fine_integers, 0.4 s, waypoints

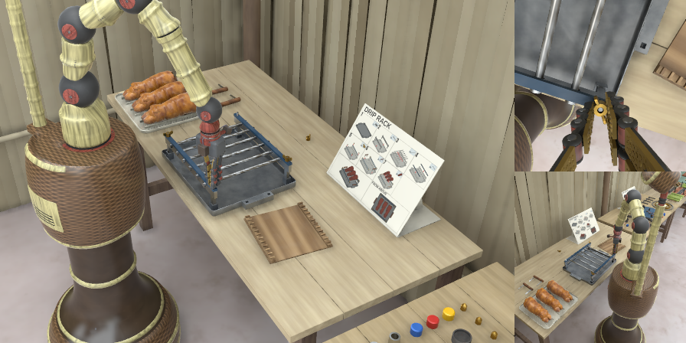R 233 -393 132, 0 0 -100, 3 -100 0, 15. Base. Camera -1039 -1673 1462, 62 53 -58, 65 -76 0
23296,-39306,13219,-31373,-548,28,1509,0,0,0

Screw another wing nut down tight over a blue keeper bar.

23319,-39466,13253,-28454,13466,-32,827,1,-2,-1
